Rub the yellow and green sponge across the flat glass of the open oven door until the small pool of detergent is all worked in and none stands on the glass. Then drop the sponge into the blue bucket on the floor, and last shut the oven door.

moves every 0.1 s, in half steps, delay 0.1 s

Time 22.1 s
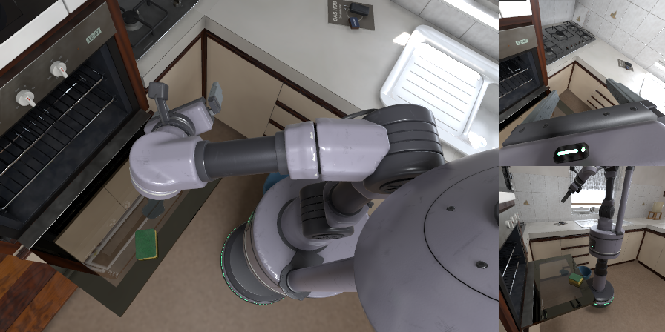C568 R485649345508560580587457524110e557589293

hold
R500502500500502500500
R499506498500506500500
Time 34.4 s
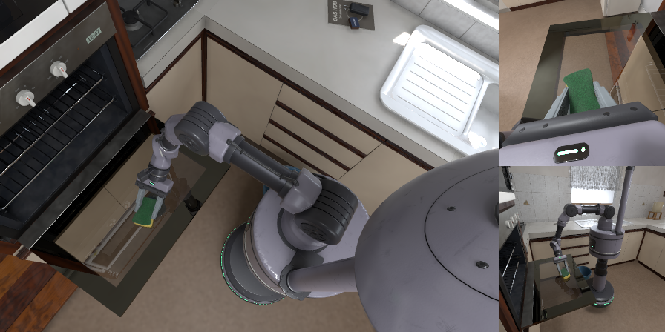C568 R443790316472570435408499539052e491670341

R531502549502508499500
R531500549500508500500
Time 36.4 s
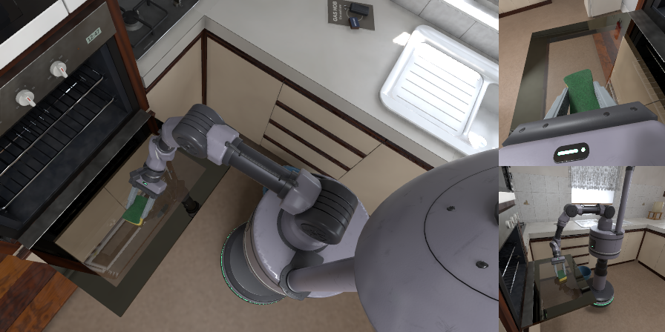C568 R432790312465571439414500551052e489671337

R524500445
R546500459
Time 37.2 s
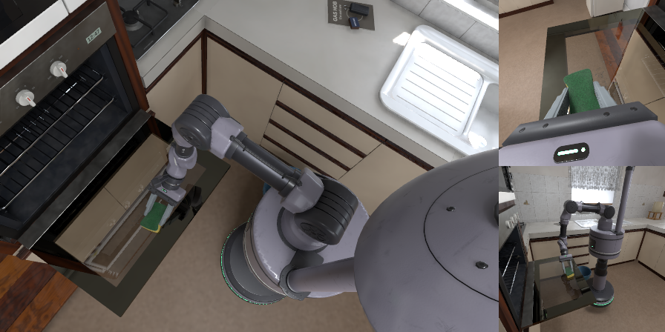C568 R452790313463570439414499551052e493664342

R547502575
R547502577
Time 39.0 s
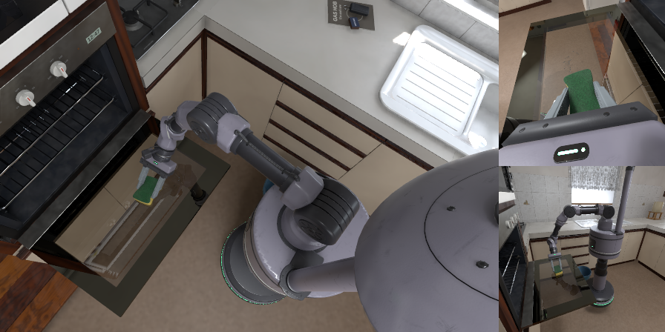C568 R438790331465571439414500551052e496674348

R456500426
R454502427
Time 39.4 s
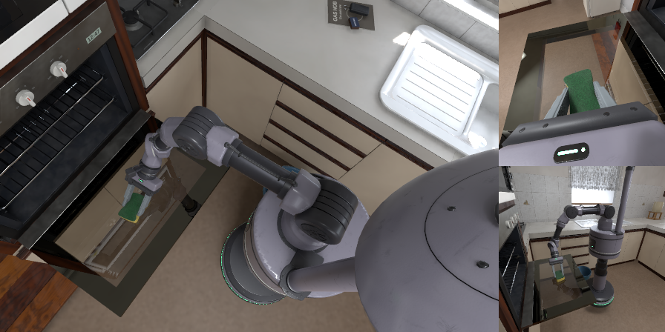C568 R427790313465571439414500551052e487674334

R458484432
R462474441
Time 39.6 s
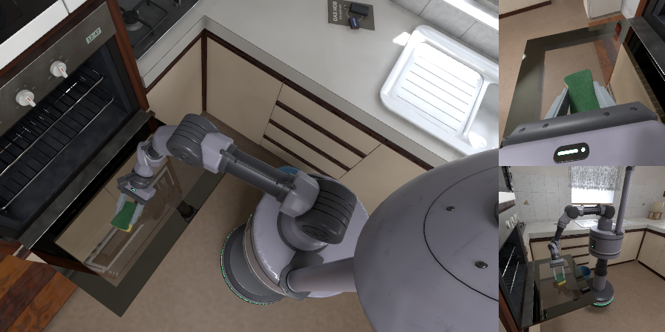C568 R424789307465571439414500550052e486673332

R469466451498500501497
R477470465
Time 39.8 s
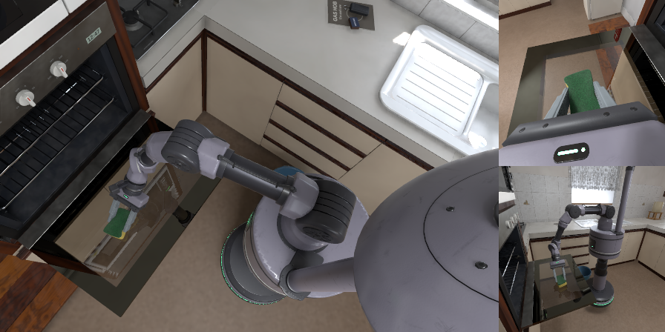C568 R420786300465571439414500551052e484671327

R485480479
R493490490
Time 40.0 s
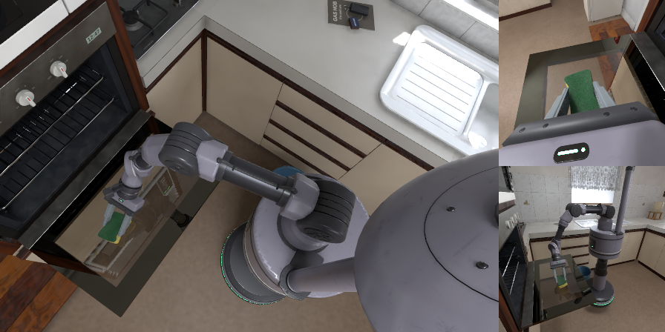C568 R417783297464571439414500551051e482669324

hold
hold
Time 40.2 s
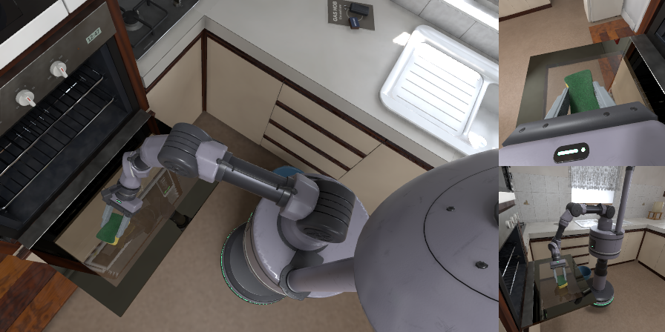C568 R417782296464571439414500551051e482668323

hold
hold
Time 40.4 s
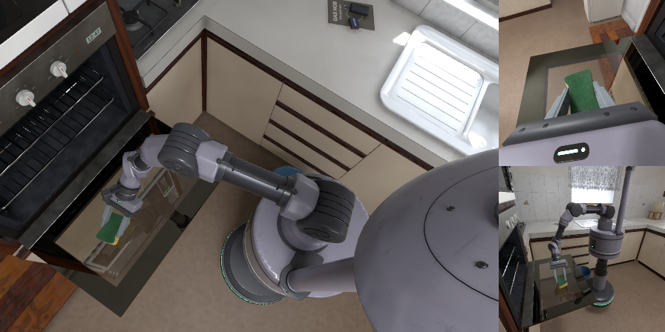C568 R417782296464570439414500551051e482668323

hold
R506500505500502500500
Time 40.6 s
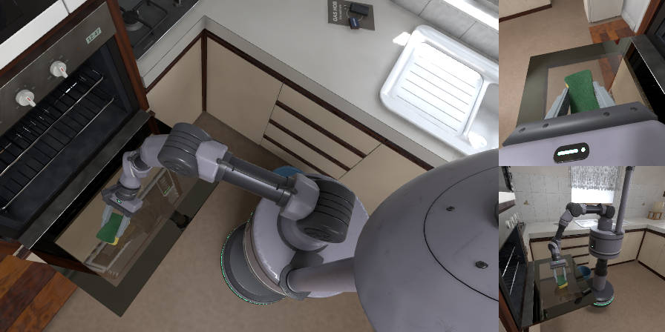C568 R417782296464570439414500551051e482668323

R515500511500506500500
R527498520501512502500
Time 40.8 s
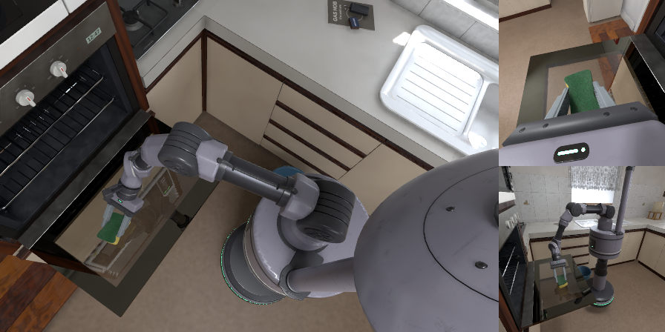C568 R418782298463570440415500552051e483666324

R538498529502516499500
R552498541502520499500
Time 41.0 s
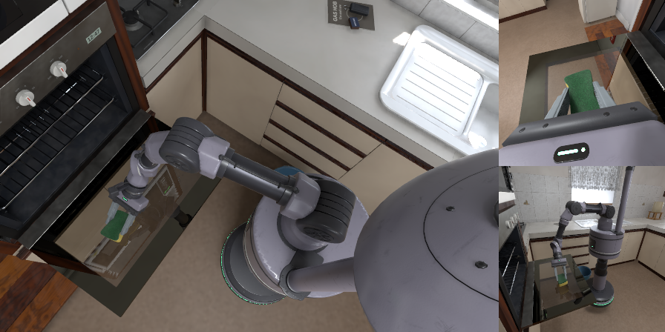C568 R421782300460571442417499556051e483665325

R564498550500524500500
R576498556499528498500
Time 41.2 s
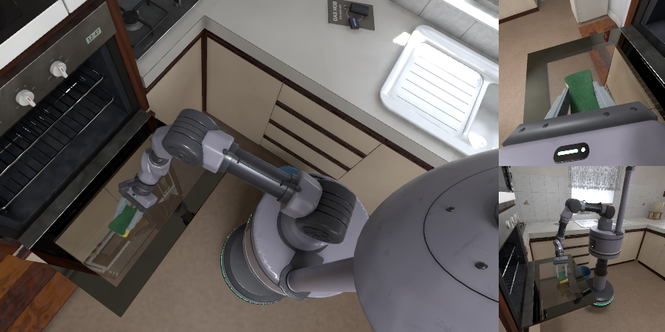C568 R427782305455571446422499563051e485661328

R582498561500532497500
R584498565500534497500
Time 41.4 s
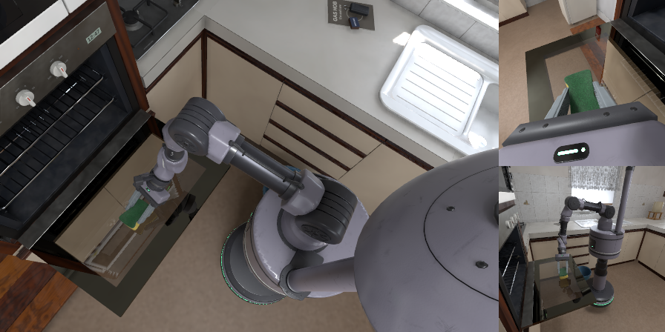C568 R436782311449571451430500572051e488657333

R586498566500534497500
R586498566500532500500
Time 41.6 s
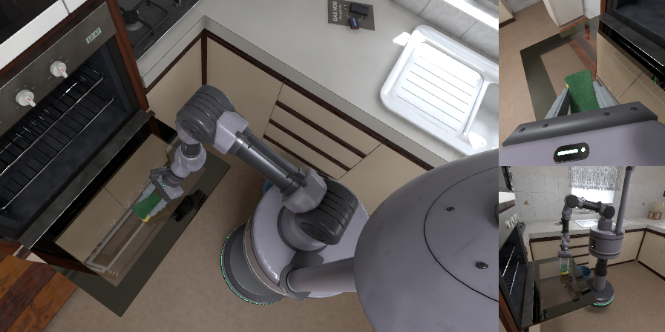C568 R445781319444571458440500580051e493654339

R587498565500532500500
R589498564500534497500
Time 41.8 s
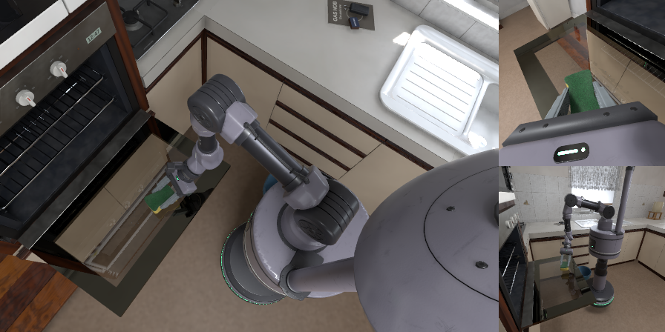C568 R455781326439571465450500587051e498653345

R591500560500534497500
R591500557502532499500
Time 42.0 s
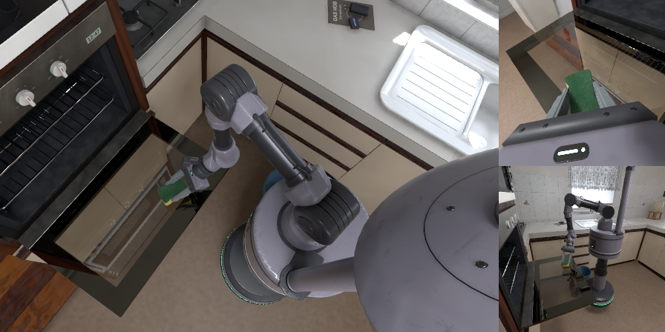C568 R465781333435571474462500593051e504652352

R593500556500532500500
R596500553499532498500
